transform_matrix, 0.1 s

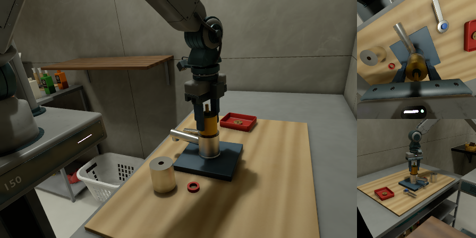R 487 275 131, 0 0 -100, 35 94 0, 50. Base. Camera 681 -249 392, -43 81 -40, 90 43 -10
matrix: -0.938 0.346 -0.004 0.487 0.346 0.938 0.005 0.275 0.005 0.003 -1.000 0.131; gripper: 0.050
base: 0.000 0.000 0.000

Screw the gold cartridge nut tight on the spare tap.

matrix: -0.704 0.711 -0.001 0.487 0.711 0.704 0.006 0.275 0.005 0.003 -1.000 0.131; gripper: 0.040
